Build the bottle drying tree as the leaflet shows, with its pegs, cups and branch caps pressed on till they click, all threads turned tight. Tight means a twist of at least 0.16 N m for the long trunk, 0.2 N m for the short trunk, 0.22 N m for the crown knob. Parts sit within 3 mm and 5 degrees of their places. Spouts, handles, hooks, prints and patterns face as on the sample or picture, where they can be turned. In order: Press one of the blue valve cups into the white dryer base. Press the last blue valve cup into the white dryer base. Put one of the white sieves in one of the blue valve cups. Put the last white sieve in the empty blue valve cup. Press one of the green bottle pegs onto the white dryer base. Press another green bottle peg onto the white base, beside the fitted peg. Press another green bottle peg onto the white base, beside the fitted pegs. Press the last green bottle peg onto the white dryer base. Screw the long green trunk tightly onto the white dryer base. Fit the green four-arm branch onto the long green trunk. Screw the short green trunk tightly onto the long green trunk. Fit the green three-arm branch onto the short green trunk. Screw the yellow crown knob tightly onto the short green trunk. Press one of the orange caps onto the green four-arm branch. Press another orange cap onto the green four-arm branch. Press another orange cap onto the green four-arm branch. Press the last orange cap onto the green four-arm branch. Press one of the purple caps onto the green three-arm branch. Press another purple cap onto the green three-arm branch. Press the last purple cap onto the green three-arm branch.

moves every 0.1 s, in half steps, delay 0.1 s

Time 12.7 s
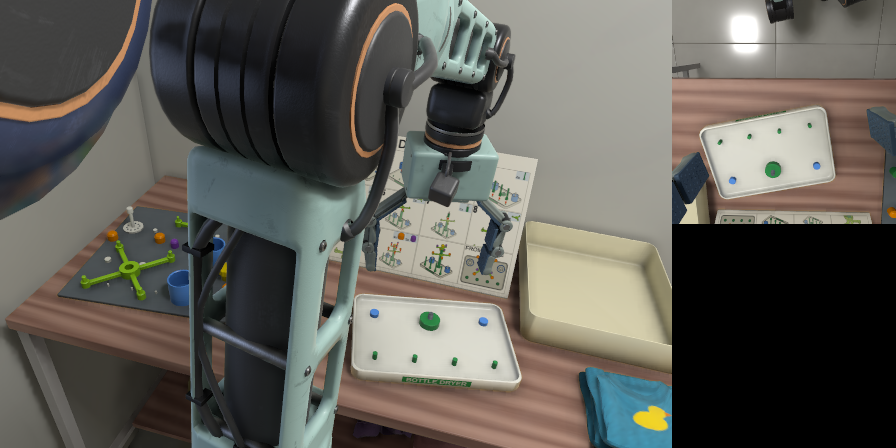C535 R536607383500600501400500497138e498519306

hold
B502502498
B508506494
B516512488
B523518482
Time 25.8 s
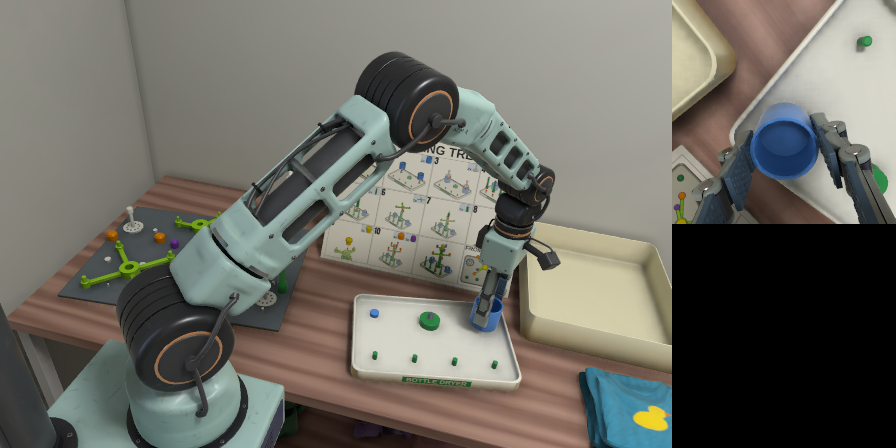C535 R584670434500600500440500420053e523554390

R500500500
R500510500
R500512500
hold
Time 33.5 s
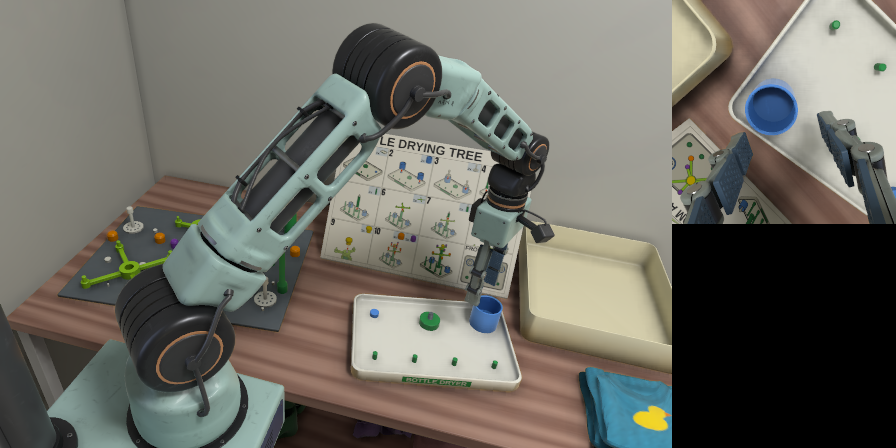C535 R574655437501600500436500423066e512543388

R400482527498516501500
R402484528499514503500
R403484529501514502500
R401484529500516500500
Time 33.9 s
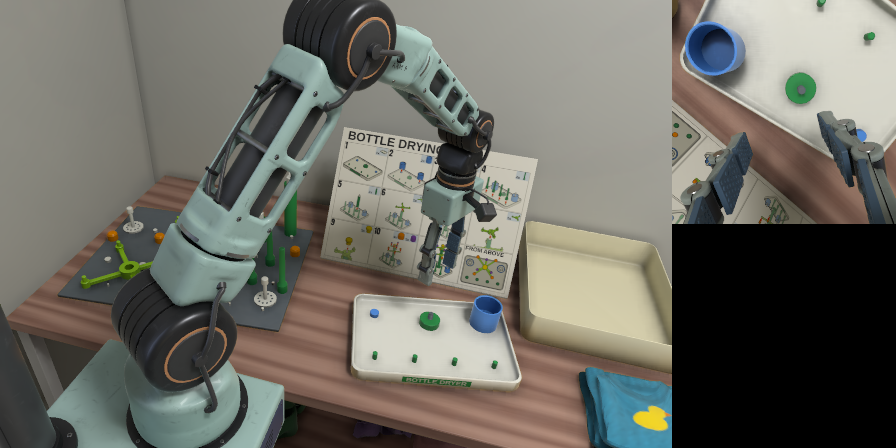C535 R552651443501600500427500431066e499535388

R398484528498516501500
R401486529499516503500
R402486530501516502500
R402484530500514500500
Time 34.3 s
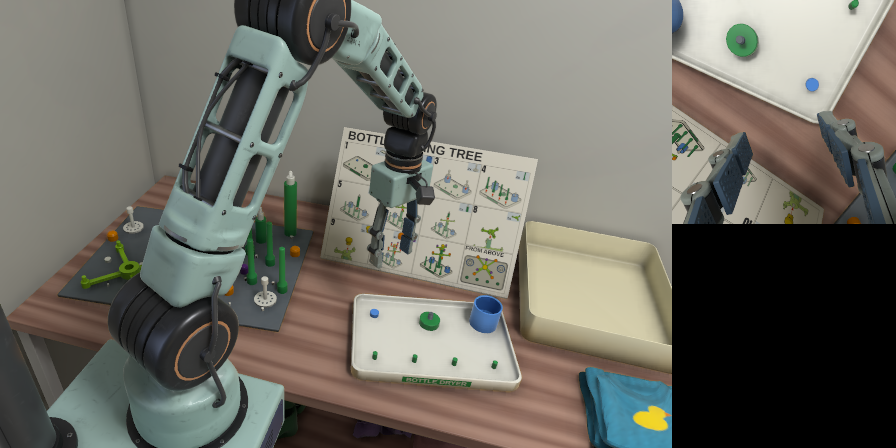C535 R530648449500600500419500441066e488530388

R399484530500514500500
R401484529501516502500
R401484529501516502500
R401488529499516503500
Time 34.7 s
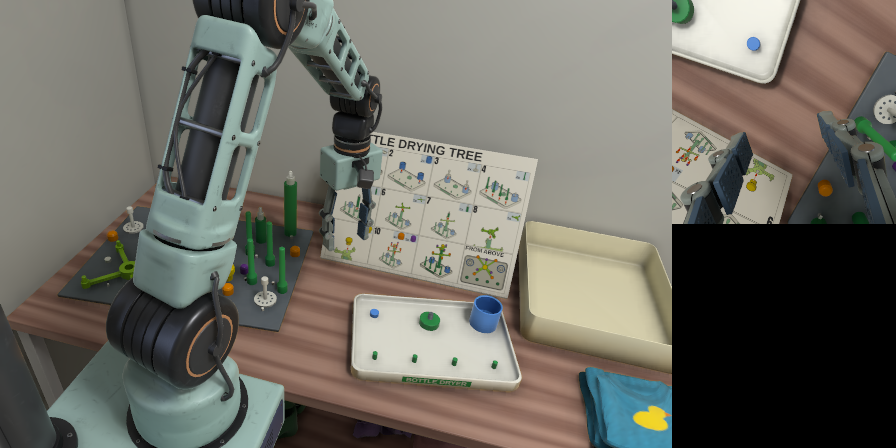C535 R507644456501600500413501451066e478527387

R401496529498516501500
R401502529500514500500
R399504530501514502500
R399502530501516502500
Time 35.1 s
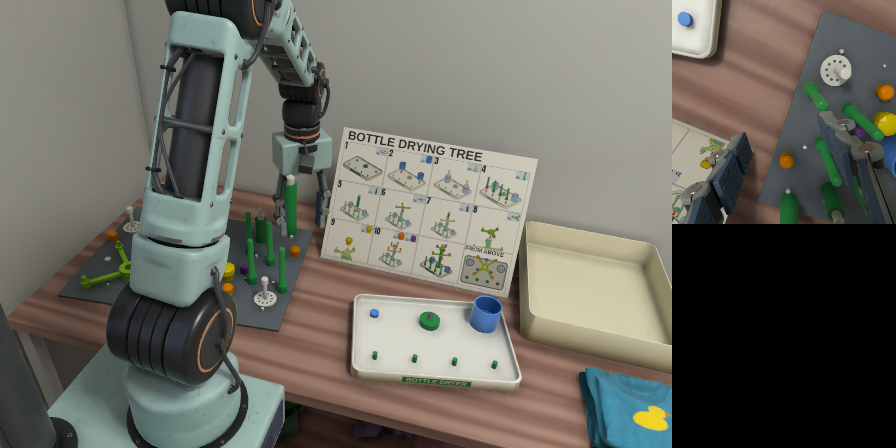C535 R485644462501600500408501461066e472527390

R399502530500516500500
R400504527500516500500
R402504528501514502500
R413520526501512502500
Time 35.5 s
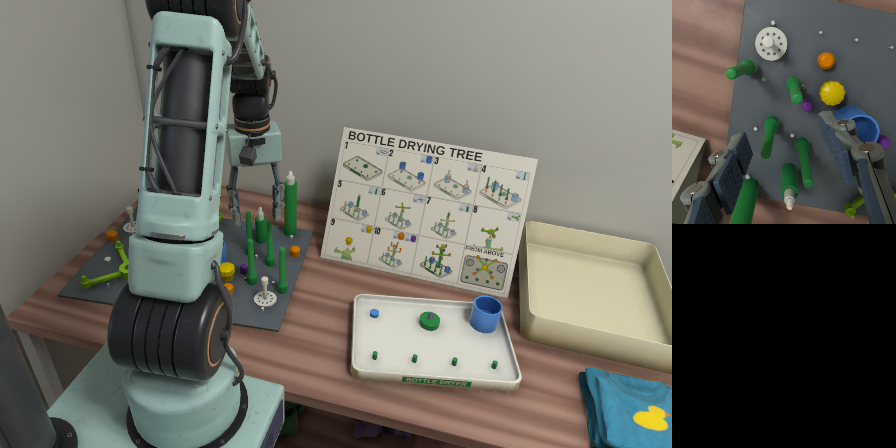C535 R463644468501600499404501473066e465529395

R427548522500512500500
R443564517500510500500
R453562514501508502500
R461554509503506501500
